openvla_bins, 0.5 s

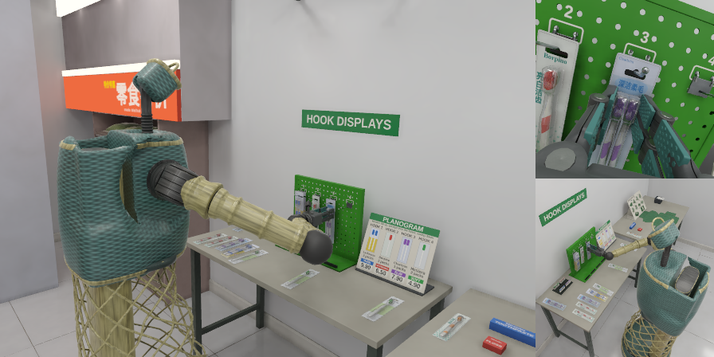R 298 171 1955, 74 -16 66, 68 16 -72, 31. Base. Camera 798, 2 -98 -21

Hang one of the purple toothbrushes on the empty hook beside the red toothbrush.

131 128 131 129 128 127 116 128 128 128
